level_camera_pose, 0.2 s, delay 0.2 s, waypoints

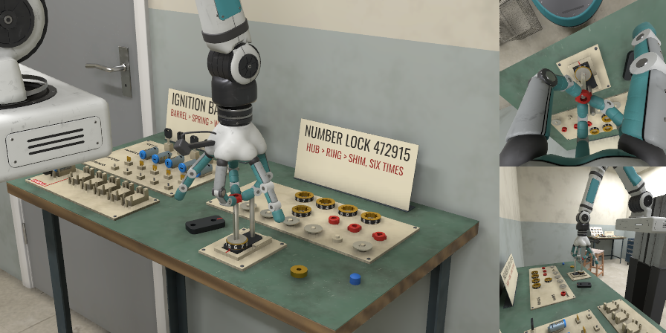R -30 495 1136, 0 100 0, 49 0 87, 19, tips 0 -17 132, 101 -33 139, 10 14 133, -10 13 132, -101 -33 139. Base. Camera 593, -1 35 94, 100 1 0
R492624534500600500549500587019t500500500i500500500m500500500r500500500l500500500 B500500500

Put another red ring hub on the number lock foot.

R492636534500600500549500587004t500503498i499500500m499497498r501499499l501500500 B501500500
